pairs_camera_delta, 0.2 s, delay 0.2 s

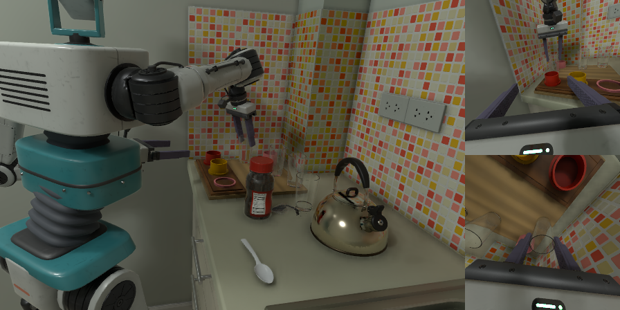R 57 -57 1236, 19 85 48, -61 -28 74, 58. L -205 -24 1113, 76 -5 65, 64 28 -72, 128. Base. Camera 437, 5 -95 -32

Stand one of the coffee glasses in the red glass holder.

R: position x=-9 y=-19 z=-11 rotation rx=-0.1 ry=+0.0 rz=+0.0 grip=-5 | L: position x=+0 y=+0 z=+0 | base forward=+0 left=+0 turn_left=+0.0
